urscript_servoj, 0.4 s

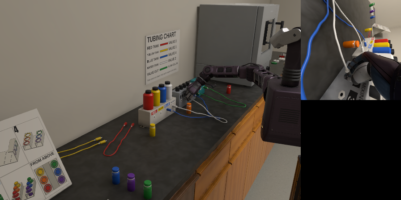R joints 88 77 -96 70 126 -53 -110, 522 -471 55, 52 -25 -82, 25 96 -13, 7, tips 14 29 105, 20 49 105, 5 48 105, -9 36 47, -18 35 43. Torso joints 705. Base. Camera 209 1151 653, 30 -89 -35, -95 -33 1
servoj([1.5325, 1.3479, -1.6683, 1.2158, 2.2045, -0.9303, -1.9272])
rq_move(232)
set_thumb([0.014, 0.029, 0.105])
set_index([0.020, 0.049, 0.105])
set_middle([0.005, 0.048, 0.105])
set_ring([-0.009, 0.036, 0.047])
set_little([-0.018, 0.035, 0.043])
set_torso([0.705])
set_base([0.000, 0.000, 0.0000])

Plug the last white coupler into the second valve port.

servoj([1.5230, 1.3228, -1.6655, 1.1701, 2.2170, -0.9350, -1.9465])
rq_move(255)
set_thumb([0.016, 0.063, 0.086])
set_index([0.017, 0.031, 0.097])
set_middle([0.004, 0.031, 0.095])
set_ring([-0.009, 0.035, 0.047])
set_base([0.000, 0.000, 0.0005])
